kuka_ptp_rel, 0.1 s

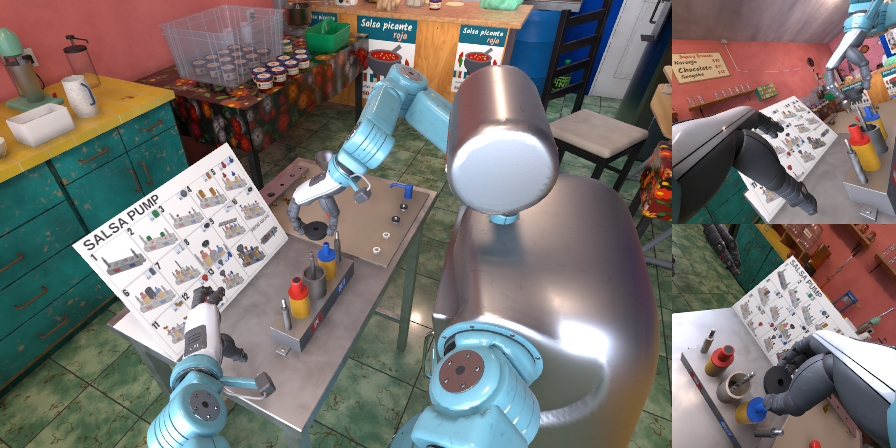R joints 123 30 -86 127 77 -89 87, 436 -55 203, 0 -1 -100, 98 18 0, 42, tips 15 17 124, 22 74 125, 4 75 125. L joints 63 78 -51 120 126 -28 -25, 488 194 175, 15 -62 -77, -64 53 -56, 96, tips 15 12 123, 21 -106 124, 4 -106 125. Torso joints 225. Base. Camera 153 509 730, 30 -71 -63, -93 -36 -3

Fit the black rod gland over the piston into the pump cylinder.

R: PTP_REL {A1 0.20, A2 -1.91, A3 -1.02, A4 -0.63, A5 -0.55, A6 0.27, A7 1.84}
R: GRIP(27.6)
L: PTP_REL {A1 -0.04, A2 0.01, A3 0.01, A4 -0.02, A5 0.07, A6 0.01, A7 -0.09}
